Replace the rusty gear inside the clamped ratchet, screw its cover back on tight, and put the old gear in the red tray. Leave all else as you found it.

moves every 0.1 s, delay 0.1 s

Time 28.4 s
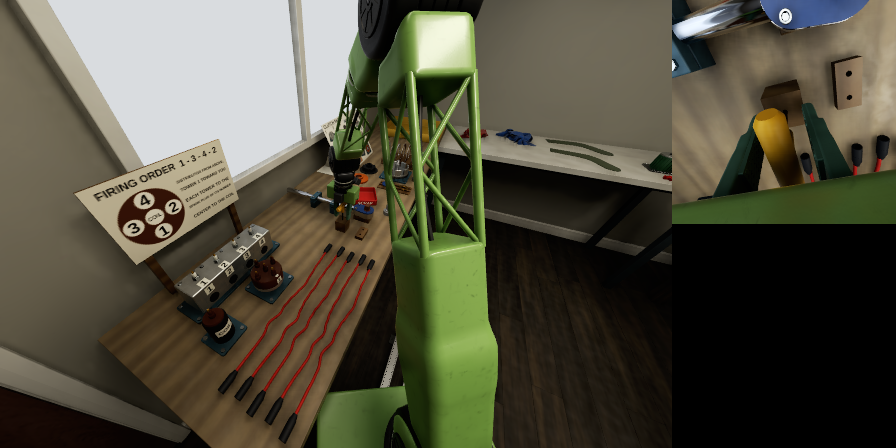C540 R505634424500600500589500454040e523485349 E496540

R500489500
R500476500
R501462499
R501456501500503500497
R504461504500513500500
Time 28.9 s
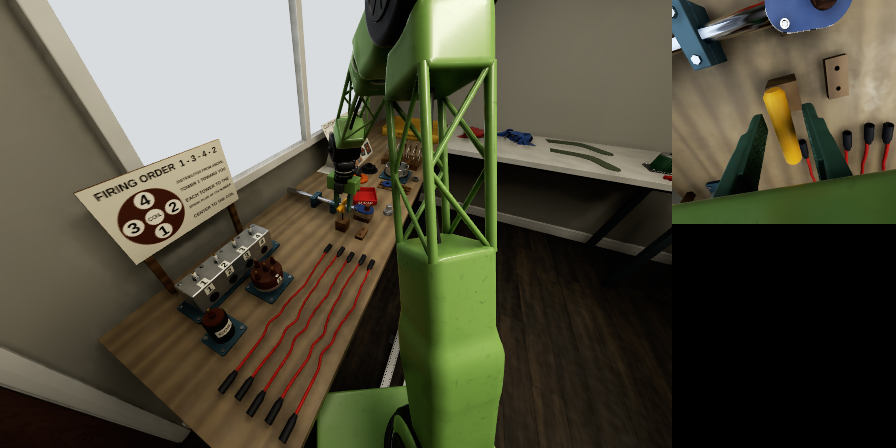C540 R505621424500600500588500453040e525481343 E496540

R507473509500523500493
R510488512500531500500
R511498512500535500496
R512506513500536500500
R512509513500536500496
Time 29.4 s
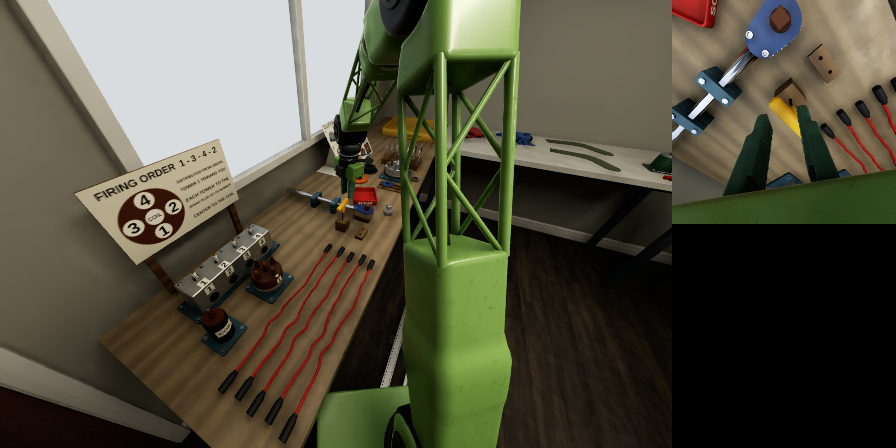C540 R510612430500600500553500415029e528479339 E496540

R512512513500536500500
R512515513500537500496
R512518513500536500500
R511521512500535500497
R510529511500532499500
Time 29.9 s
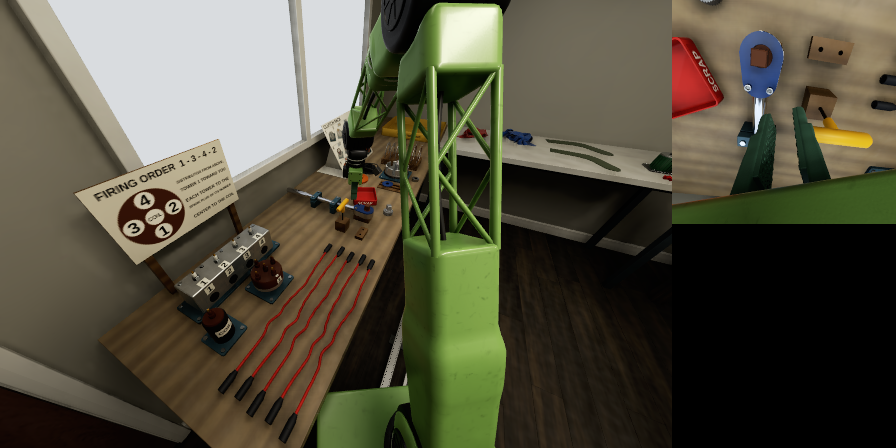C540 R517620437500600500486500401019e531483348 E496540

R509535509500527499500
R505533506501517500500
R502524502
R500512500500501500500
R500504501
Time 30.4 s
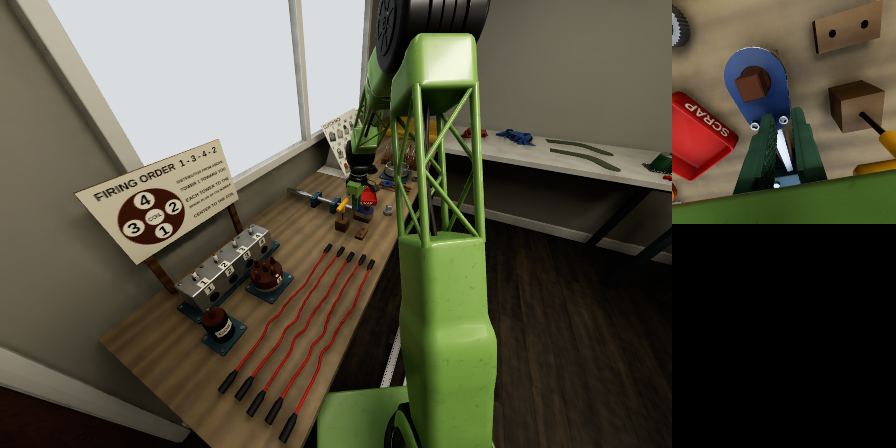C540 R520636440500600500454500411018e531490359 E496540

hold
R500500500
R500500500500500500497
R502500503
R504500505
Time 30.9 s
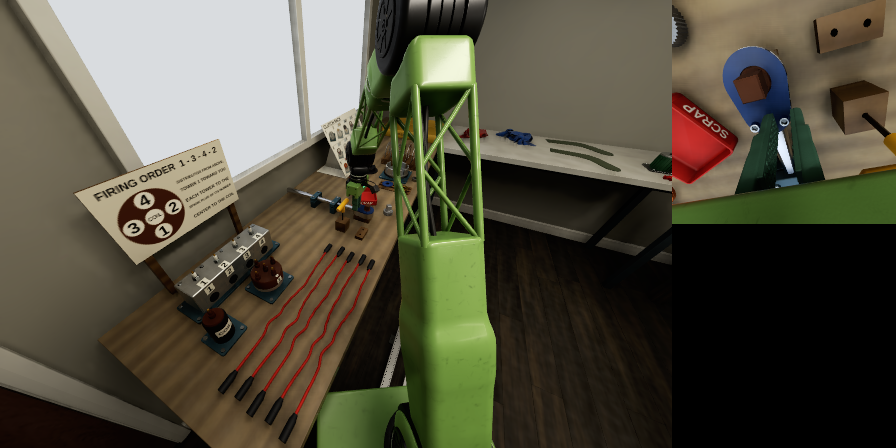C540 R520636441500600500454500411015e531491360 E496540

R508501500
R511501494
R507500492
R499500493
R491500496
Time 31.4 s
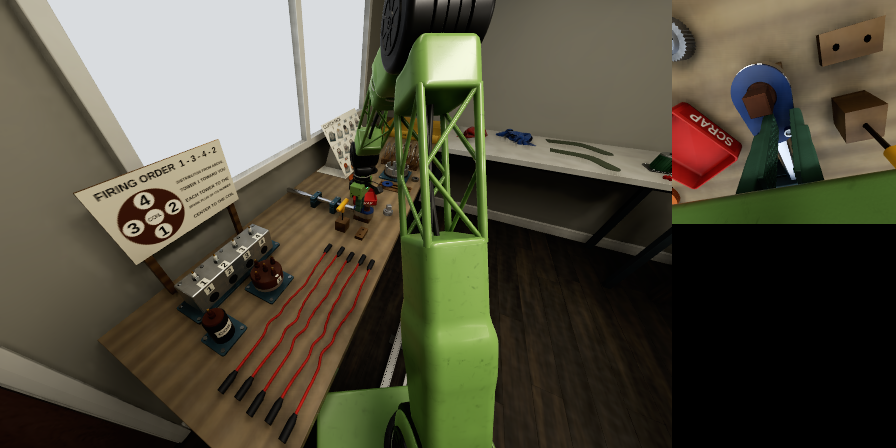C540 R523636439500600500454500411015e533490359 E496540

R486500501
R483500506
R485500508
R493500508
R501500507
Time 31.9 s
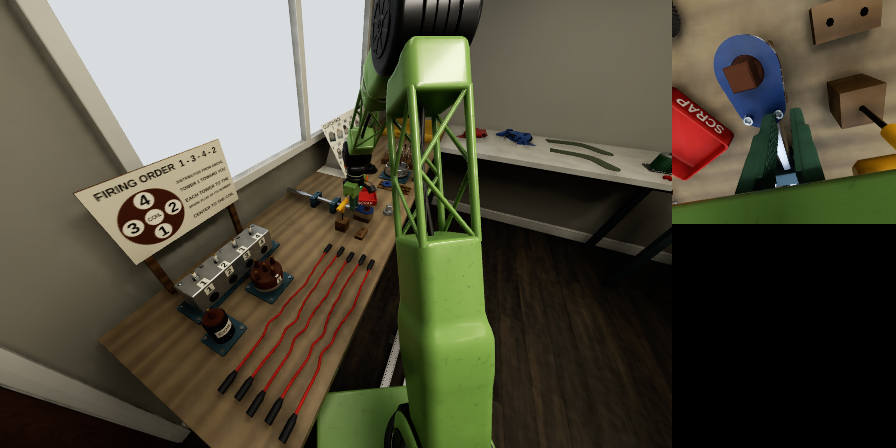C540 R517636441500600500454500411015e529491360 E496540

R509500504
R514500499
R516500494
R514501492
R507501492
